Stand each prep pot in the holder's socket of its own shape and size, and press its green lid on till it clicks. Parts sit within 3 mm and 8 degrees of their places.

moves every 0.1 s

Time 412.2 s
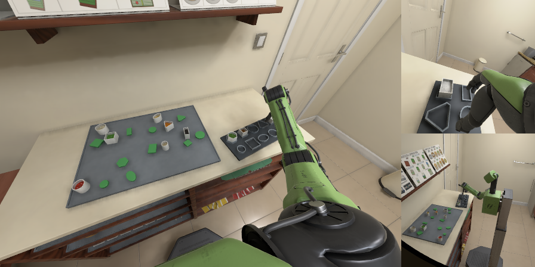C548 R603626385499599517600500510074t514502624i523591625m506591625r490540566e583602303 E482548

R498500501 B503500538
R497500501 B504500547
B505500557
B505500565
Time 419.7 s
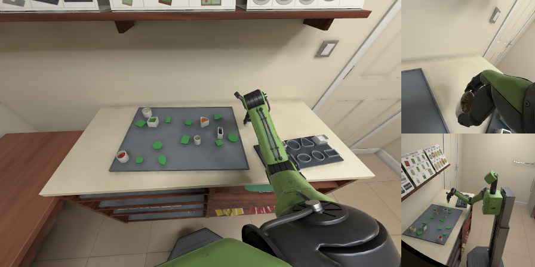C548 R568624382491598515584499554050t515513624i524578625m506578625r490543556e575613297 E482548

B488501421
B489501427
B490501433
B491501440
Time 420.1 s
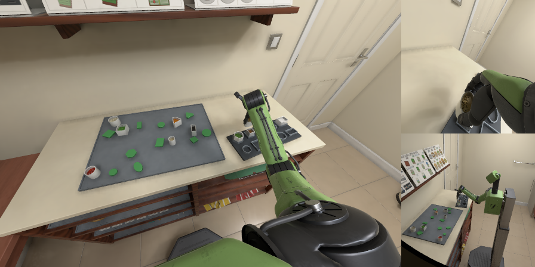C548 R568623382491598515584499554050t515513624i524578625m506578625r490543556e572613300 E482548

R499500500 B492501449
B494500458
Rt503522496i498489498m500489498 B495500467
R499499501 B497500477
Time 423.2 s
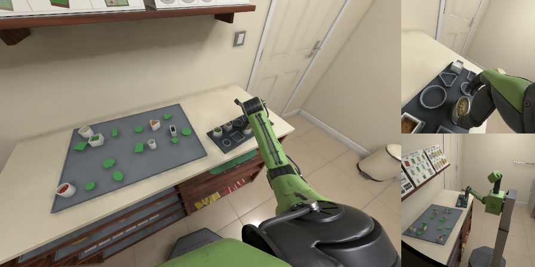C548 R570632381492599512584500554059t515508624i524583625m506583626r490543556e573615298 E482548

R529481498488497492500r500499505
R531492497489498493500r500499505
R521499497494499495500r500499505
Rr500499504
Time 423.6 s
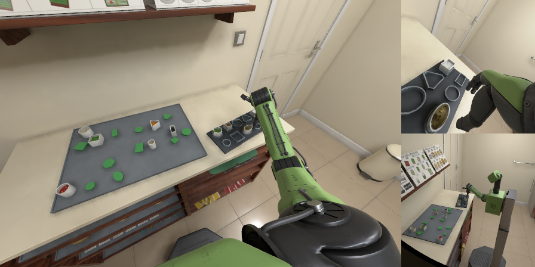C548 R582626379503600497582500557068t515505624i524588625m506588626r490541564e577609301 E482548

R501500499m501500500
hold
hold
hold
hold
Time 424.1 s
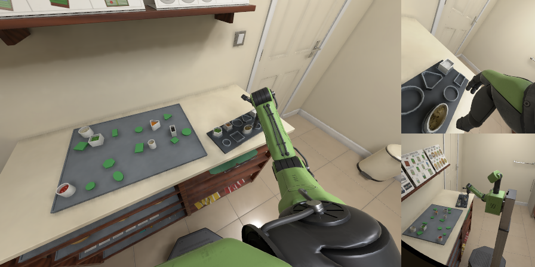C548 R582626379503600497582499557068t515505624i524588625m507588626r490540566e577609301 E482548

R500500500
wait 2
B500500502
B501500510
R500500500 B502500521
B503500534
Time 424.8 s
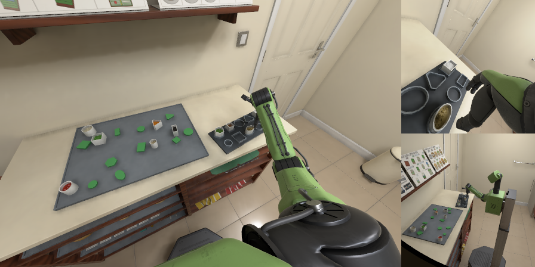C548 R582626380503600497582499557068t515505624i524588625m507588626r490540566e577609302 E482548

R498500501499499500500 B504500545
B504500555
B505500564
B506500571
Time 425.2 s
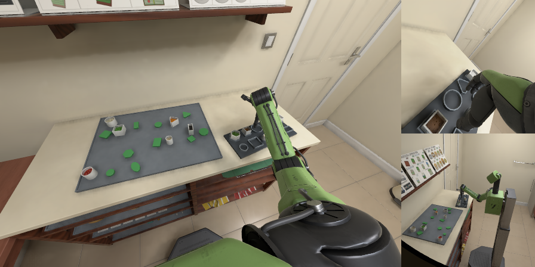C548 R582626380503600496582500558068t515505624i524588625m507588626r490540566e577609302 E482548

R499500500 B507500576
B507501581
B507501583
B507501583
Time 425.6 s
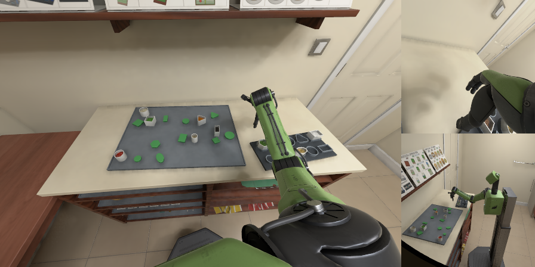C548 R582626380503600496582500558068t515505624i524588625m507588626r490540566e577609301 E482548

B507501582
B507501580
B506501575
B506500568
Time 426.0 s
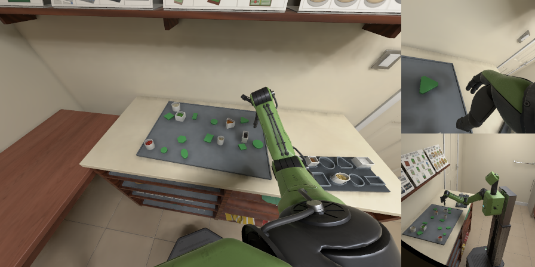C548 R582626379503600496582500558068t515505624i524588625m507588626r490540566e577609301 E482548

B505500561
B504500552
B503500542
R501499499 B503500531
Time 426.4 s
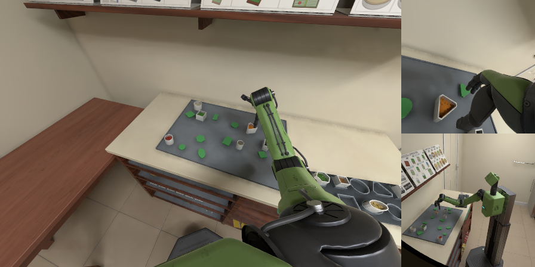C548 R582626379503600496582500558068t515505624i524588625m507588626r490540566e577609301 E482548

B502500519
B501500508
R501500499
hold
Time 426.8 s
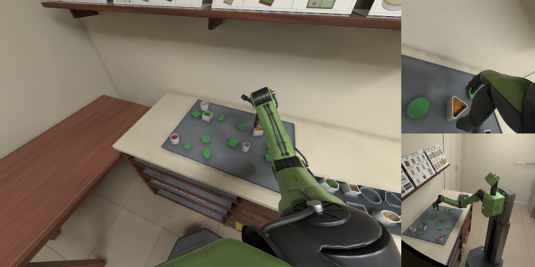C548 R582626379503600496582500558068t515505624i524588625m507588626r490540566e577609301 E482548

R500500500
hold
hold
hold
R500508500
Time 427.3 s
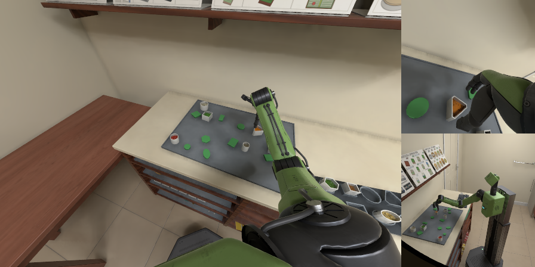C548 R582626379503600496582500557068t515505624i524588625m507588626r490540566e577609301 E482548

R499516500
R499519499
R499516500501500501500
R499510500
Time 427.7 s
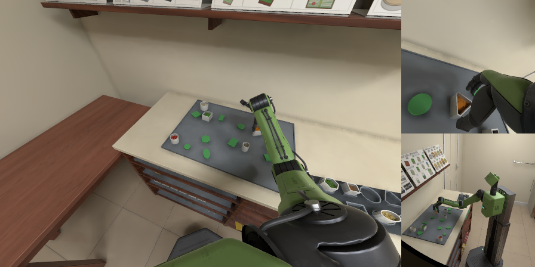C548 R582633379503600496582500557068t515505624i524588625m507588626r490540566e577611299 E482548

hold
R500500500
R500500500500500500500
hold
hold
hold
R499499500
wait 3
R500508500t500505500i500495500m500495500
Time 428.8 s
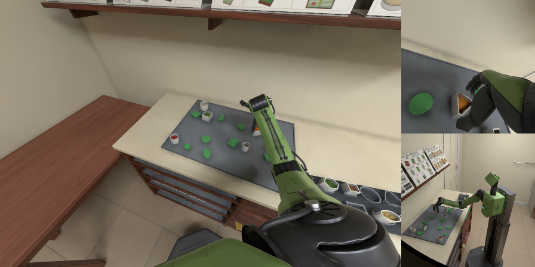C548 R582633379502600497582500557068t515505624i524588625m507588626r490540566e577612299 E482548

R500515500500499500500
R501515500t500505500i500495500m500495500
R500510500t500505500i500495500m500495500
Rt500505500i500495500m500495500
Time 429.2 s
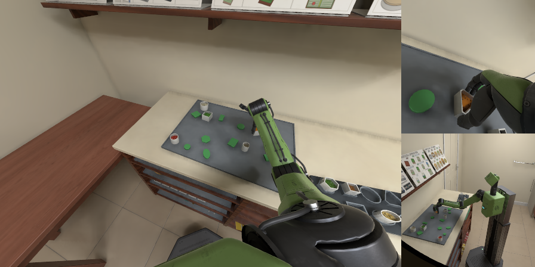C548 R582638379502600497581500558058t515510624i524583625m507583626r490540566e576613297 E482548

Rt500504500i500495500m500494499
R500500500t500504500i500495500m500494499
Rt500504500i500495500m500494500
Rt500499500i500498500m499500500
Rt500507499i499497499m500498499r500500499
